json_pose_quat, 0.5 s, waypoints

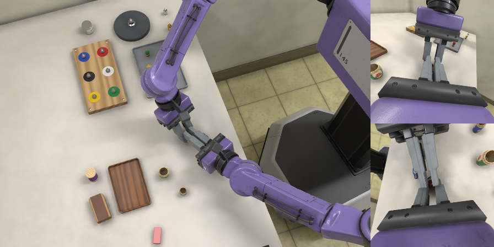R 570 -119 19, -14 43 -89, 95 30 0, 20. L 564 -101 47, 30 -92 -24, -95 -31 0, 9. Camera 774 353 1155, -17 -40 -90, -90 44 -2
{"right": {"position": [0.570, -0.119, 0.019], "rotation": [0.188, -0.574, -0.785, -0.138], "gripper": 0.020}, "left": {"position": [0.564, -0.101, 0.047], "rotation": [0.362, 0.637, -0.464, 0.497], "gripper": 0.009}}

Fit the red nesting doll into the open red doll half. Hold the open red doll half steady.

{"right": {"position": [0.571, -0.119, 0.019], "rotation": [0.188, -0.571, -0.787, -0.138], "gripper": 0.016}, "left": {"position": [0.563, -0.098, 0.041], "rotation": [0.362, 0.637, -0.464, 0.498], "gripper": 0.007}}
